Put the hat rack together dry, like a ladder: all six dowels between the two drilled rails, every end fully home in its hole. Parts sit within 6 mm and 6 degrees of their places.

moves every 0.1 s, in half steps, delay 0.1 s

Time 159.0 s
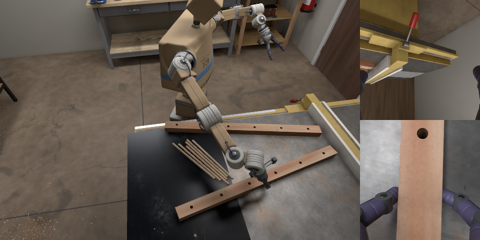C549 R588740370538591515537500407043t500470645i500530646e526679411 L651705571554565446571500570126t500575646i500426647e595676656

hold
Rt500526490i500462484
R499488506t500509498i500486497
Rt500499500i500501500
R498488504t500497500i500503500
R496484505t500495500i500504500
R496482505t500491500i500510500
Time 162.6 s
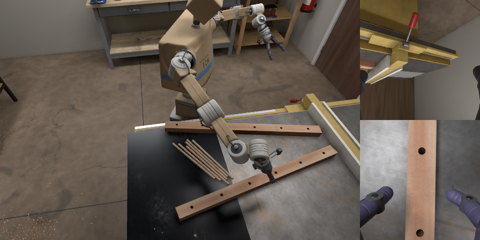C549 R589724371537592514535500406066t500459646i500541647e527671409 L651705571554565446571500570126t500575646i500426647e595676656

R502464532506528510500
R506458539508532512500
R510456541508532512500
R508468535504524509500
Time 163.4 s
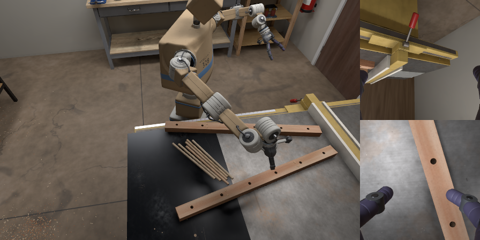C549 R592713381531595509504508400066t500459646i500541647e533664412 L652705571554565446571500570126t500575646i500426647e595676656

R507486519500508504500e503432508
R494492509502510503500e499448506
Re499480503
hold
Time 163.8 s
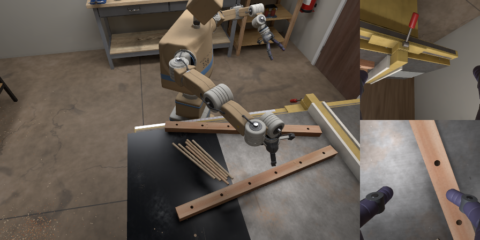C549 R594711384528596507497508400066t500459646i500541647e533653413 L651705571554565446571500570126t500575646i500426647e595676656

hold
R497498502
hold
hold
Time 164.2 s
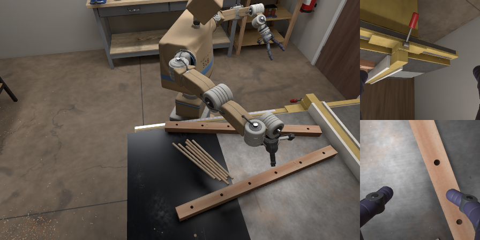C549 R593711383528596508497509400066t500459646i500541647e533653413 L652705571554565446571500570126t500575646i500426647e595676656

B499499494
B497498482
B495496468
B494495456
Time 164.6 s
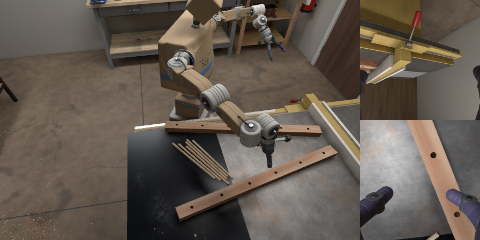C549 R588711381528596507494509401066t500459646i500541647e529653412 L652705566552565444573500568126t500575646i500426647e597676654

B492493445
B490493438
B489492430
B488491423
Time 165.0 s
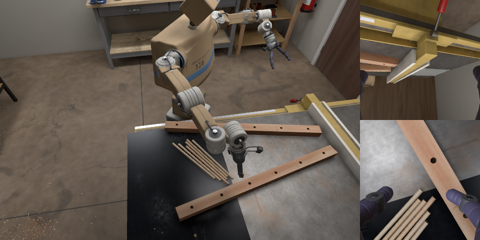C549 R561711371529596503480509402066t500459646i500541647e506653410 L650705545544565437582500557126t500575646i500426647e608676639

B488490421
R498498504 B488491422
B488491423
B489492427
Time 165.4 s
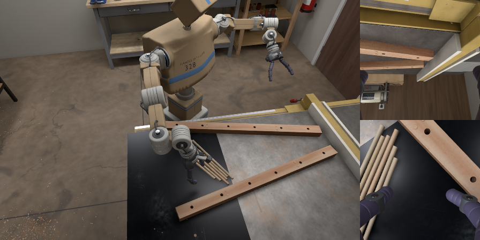C549 R509711363529596495456509411066t500459646i500541647e470653414 L639705509526565428594500534126t500575646i500426647e622676613

B490492436
B491493444
B493494454
B495496465
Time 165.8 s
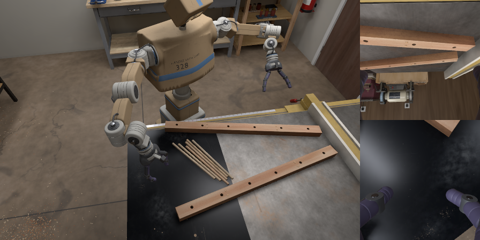C549 R471711365528596490440509420066t500459646i500541647e441653423 L626705485513565425599500517126t500575646i500426647e628676590

B497498479
B499499490
B500498491
B501496482
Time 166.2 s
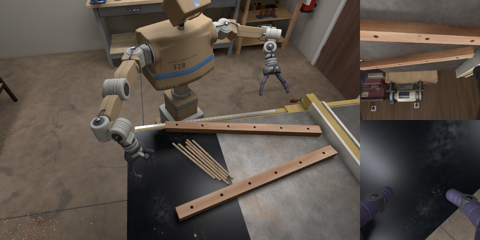C549 R460711367527596488436509424066t500459646i500541647e431653428 L621705478509565424599500511126t500575646i500426647e630676580

B502494468
B503491455
B504488444
B504486436
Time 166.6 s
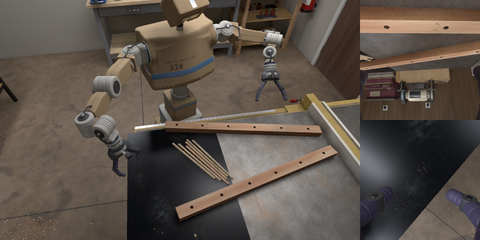C549 R440710370525596486428509431066t500459646i500541647e419653432 L612705463500564424600500501126t500575646i500426647e631676567

B504485429
B504484424
B505484420
B505484421
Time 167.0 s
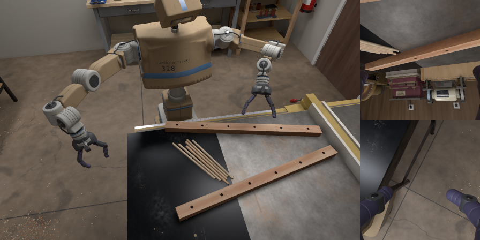C549 R406711378522596481417509445066t500459646i500541647e394653445 L592705439487565425599500483126t500575646i500426647e628676535

B505484423
B504485429
B504487437
B503489447
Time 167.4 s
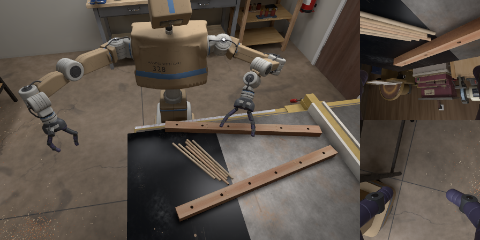C549 R363711399517596476406509467066t500459646i500541647e370653465 L558705413469565430591500459126t500575646i500426647e619676500

B503491457
B502493468
B501496482
hold
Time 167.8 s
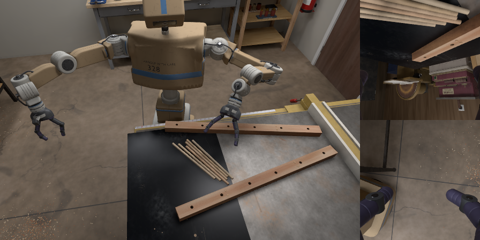C549 R346711412515596474403509477066t500459646i500541647e358653479 L542705405461565434586500449126t500575646i500426647e609676481

hold
hold
hold
hold
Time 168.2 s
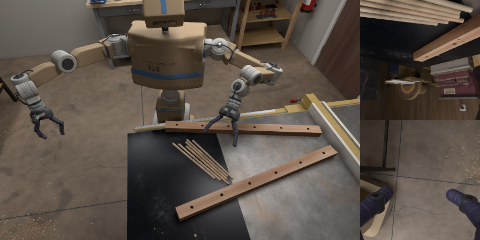C549 R344711414514596474403509478066t500459646i500541647e358653480 L540705404461565435586500449126t500575646i500426647e608676480

hold
Le503488501
Le508472505
Le508466505
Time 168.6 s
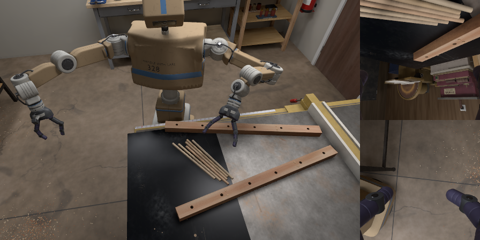C549 R344711414514596474403509478066t500459646i500541647e358653480 L540705404461565434586500449126t500575646i500426647e609675480

Le508466505
Le505466504
Le501470502
Le504472502
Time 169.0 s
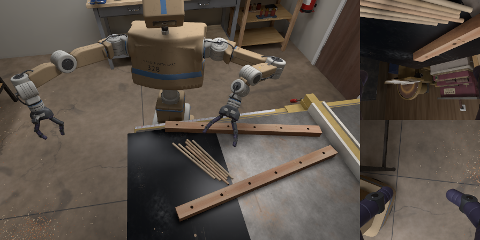C549 R344711414514596474403509478066t500459646i500541647e358653480 L540705404461565434586500449126t500575646i500426647e611668482

Le503474501
Le500476500
Re502498499 Le500474500
hold
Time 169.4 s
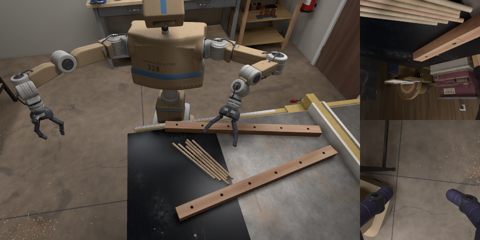C549 R344711414514596474403509478066t500459646i500541647e358653480 L540705404461565434586500449126t500575646i500426647e611662483

hold
hold
Lt500499500i500501500
L499500503504496500500t500488500i500512500
L497500502512490500500e484484475
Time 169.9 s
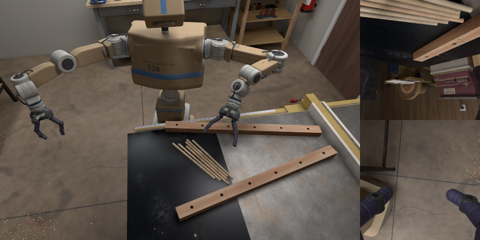C549 R344711414514596474403509478066t500459646i500541647e358653480 L540705404461565435586500449126t500574646i500427647e612660483

L493502500520482501500t500489500i500511500
L490506499530474502500t500493500i500510500
L489510498539468501500t500494500i500511500
L488512496543462501500t500495500i500511500
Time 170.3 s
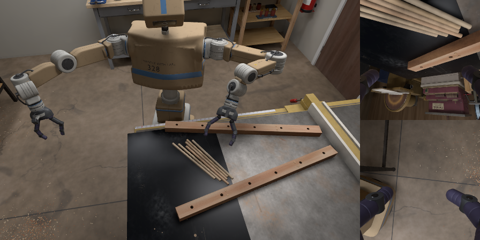C549 R344711414514596474403509478066t500459646i500541647e358653480 L539707404469575441592509463101t500559647i500442647e607656476

L488516493542458499500t500494500i500511500e425454432
L491520489544454498500t500493499i500511496e418444439
L495524482540452496500t500493499i500511492e411444446
L500532474537450495500t500492500i500512486e403454448
